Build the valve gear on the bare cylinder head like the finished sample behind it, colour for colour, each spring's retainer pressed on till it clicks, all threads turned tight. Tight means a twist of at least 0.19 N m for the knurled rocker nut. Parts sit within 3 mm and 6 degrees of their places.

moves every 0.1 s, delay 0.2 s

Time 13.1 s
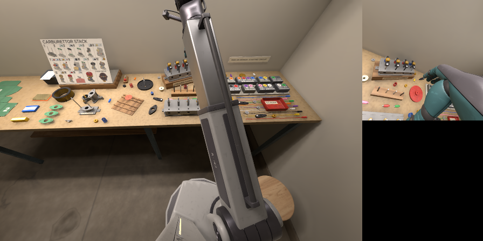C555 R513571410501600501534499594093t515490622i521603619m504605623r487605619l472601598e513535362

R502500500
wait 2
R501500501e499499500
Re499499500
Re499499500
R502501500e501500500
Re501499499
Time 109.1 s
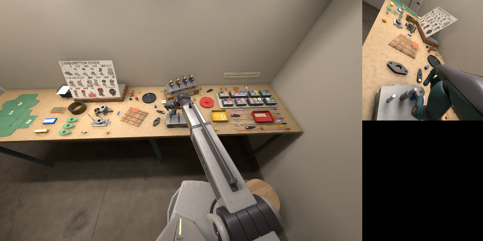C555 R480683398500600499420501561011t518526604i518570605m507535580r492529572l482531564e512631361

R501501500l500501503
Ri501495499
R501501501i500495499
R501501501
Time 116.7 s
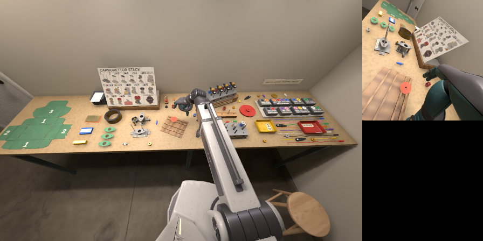C555 R495665387500600500421500561093t515490622i523604619m506605623r491532578l481532571e527615347

B496561501
B497559501
B497558501
B497557500
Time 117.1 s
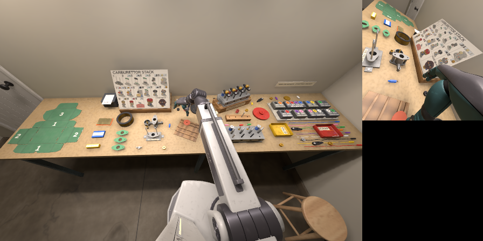C555 R499667391500600500421500561093t515490622i523604619m506605623r491532578l481532571e528617352

B497554500
B497551501
B497549501
B497545500
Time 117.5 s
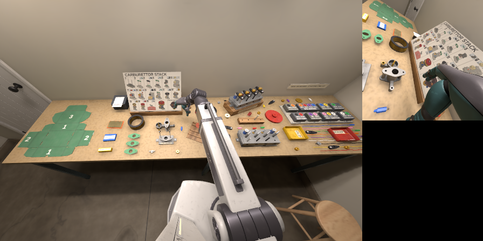C555 R496667392500600500421500562093t515490622i523604619m506605623r491532578l481532571e527618353

B497542500
B498538500
B498534500
B498530501
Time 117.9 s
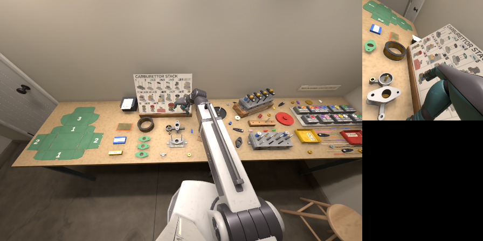C554 R497666394500600500421500561093t515490622i523604619m506605623r491532578l481532571e528617355

B498526501
B499522500
B499518500
B499513500
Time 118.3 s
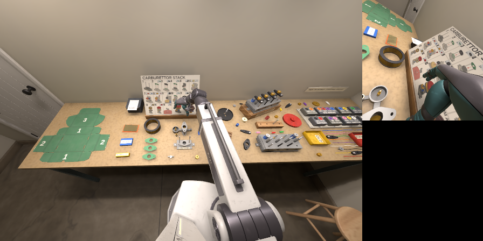C555 R501668390500600500421500562093t515490622i523604619m506605623r491532578l481532571e530618351

B499508500
hold
hold
hold
